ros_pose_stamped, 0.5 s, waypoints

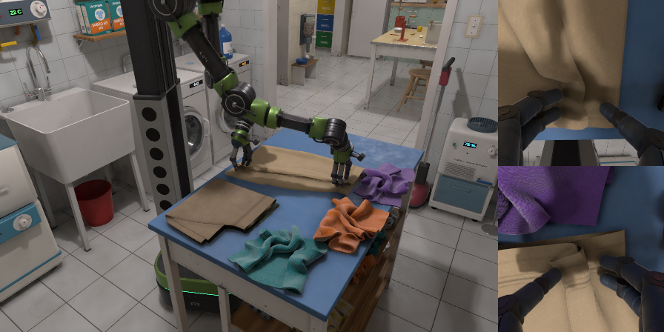R 667 -221 887, 9 -4 -99, -46 -89 -1, 43, tips 0 -31 146, 12 29 147, -12 29 147. L 261 -158 891, -1 -12 -99, -43 -90 12, 42, tips 0 30 146, 12 -29 147, -12 -29 147. Base. Camera 527 -1415 1638, -16 85 -51, 99 16 -3
right_pose: {position: {x: 0.6667, y: -0.2212, z: 0.8868}, orientation: {x: 0.970, y: -0.239, z: 0.050, w: 0.008}}
right_gripper: {position: 0.0426}
right_thumb: {thumb_x: 0.0000, thumb_y: -0.0306, thumb_z: 0.1457}
right_index: {index_x: 0.0115, index_y: 0.0291, index_z: 0.1468}
right_middle: {middle_x: -0.0115, middle_y: 0.0289, middle_z: 0.1466}
left_pose: {position: {x: 0.2614, y: -0.1583, z: 0.8910}, orientation: {x: 0.974, y: -0.220, z: 0.007, w: 0.061}}
left_gripper: {position: 0.0421}
left_thumb: {thumb_x: 0.0000, thumb_y: 0.0302, thumb_z: 0.1458}
left_index: {index_x: 0.0115, index_y: -0.0289, index_z: 0.1468}
left_middle: {middle_x: -0.0115, middle_y: -0.0291, middle_z: 0.1466}
base: {forward: 0.0000, left: 0.0000, turn_left: 0.000}

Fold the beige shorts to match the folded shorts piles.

right_pose: {position: {x: 0.6285, y: -0.3001, z: 0.8897}, orientation: {x: 0.963, y: -0.235, z: 0.019, w: 0.129}}
right_gripper: {position: 0.0423}
right_thumb: {thumb_x: 0.0000, thumb_y: -0.0296, thumb_z: 0.1452}
right_index: {index_x: 0.0115, index_y: 0.0292, index_z: 0.1468}
right_middle: {middle_x: -0.0115, middle_y: 0.0290, middle_z: 0.1466}
left_pose: {position: {x: 0.2252, y: -0.2311, z: 0.8978}, orientation: {x: 0.942, y: -0.214, z: -0.057, w: 0.252}}
left_gripper: {position: 0.0419}
left_thumb: {thumb_x: 0.0000, thumb_y: 0.0303, thumb_z: 0.1457}
left_index: {index_x: 0.0115, index_y: -0.0290, index_z: 0.1468}
left_middle: {middle_x: -0.0115, middle_y: -0.0292, middle_z: 0.1466}
